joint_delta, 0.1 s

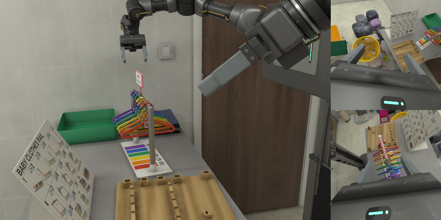R joints 121 49 -144 55 -61 79 -162, 564 -479 1280, 5 73 -68, 100 -7 0, 80. L joints 95 70 -60 88 -77 17 -103, 591 451 1379, 59 -50 -64, -64 -77 0, 110. Torso joints 916. Base. Camera 784 865 1472, -24 -92 -30, -97 26 -3

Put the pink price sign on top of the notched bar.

R502538530478488484534500 L500500500499500500499500 B500500500
